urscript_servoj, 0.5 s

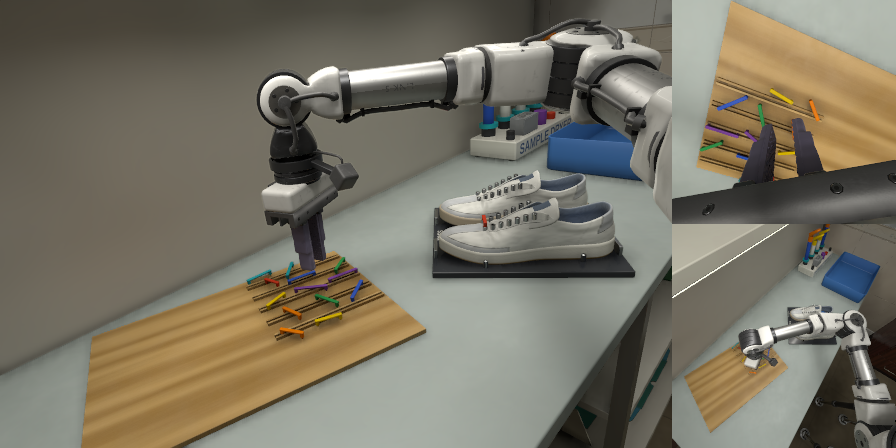R joints 58 96 -85 110 -82 92 -145, 708 -17 926, 1 1 -100, -30 95 0, 19. Torso joints 607. Base. Camera 261 297 1212, 71 -58 -40, -67 -72 -14
servoj([1.0065, 1.6822, -1.4871, 1.9206, -1.4396, 1.6008, -2.5280])
rq_move(210)
set_torso([0.607])
set_base([0.000, 0.000, 0.0000])

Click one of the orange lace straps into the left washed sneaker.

servoj([0.8649, 1.5989, -1.6127, 1.8793, -1.5622, 1.5123, -2.6096])
